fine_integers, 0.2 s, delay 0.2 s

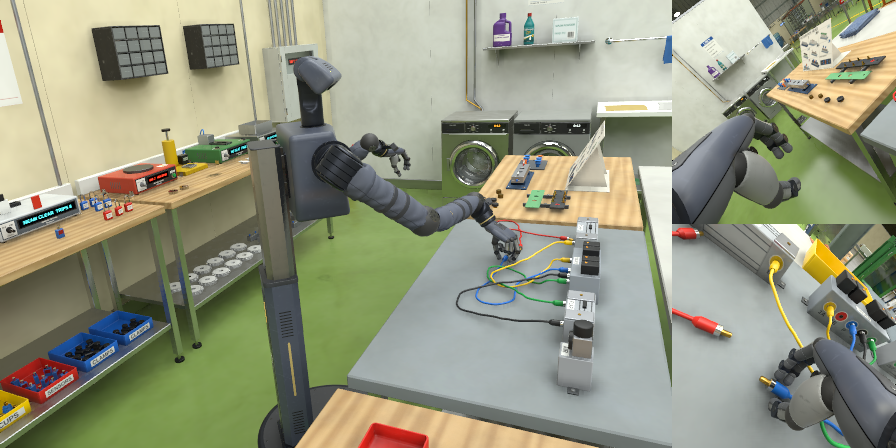R 669 -88 15, 1 -1 -100, 69 -72 1, 24, tips 15 27 124, 24 66 126, 6 66 125, -10 40 66, -22 39 59. L 488 409 244, 32 14 -94, -81 -47 -35, 33, tips 15 -23 124, 23 -71 125, 6 -70 126, -10 -40 66, -21 -39 59. Base. Camera -267 -1622 778, 21 92 -33, 97 -24 -8
66928,-8807,1476,29053,11700,60,2406,1522,2680,12413,2373,6596,12552,637,6575,12519,-986,4025,6611,-2151,3929,5948,48832,40876,24362,-24548,14175,-3074,3266,1500,-2277,12446,2347,-7054,12534,641,-7030,12565,-1001,-4018,6599,-2113,-3931,5948,0,0,0

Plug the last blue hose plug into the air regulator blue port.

67003,-8892,1352,29038,11687,53,0,1523,3205,12418,2374,5716,12554,636,5751,12518,-986,4028,6620,-2133,3930,5956,48861,40856,24368,-24549,14176,-3075,3245,1497,-2287,12446,2354,-7077,12542,643,-7025,12568,-1007,-4016,6596,-2161,-3940,5893,0,0,-3
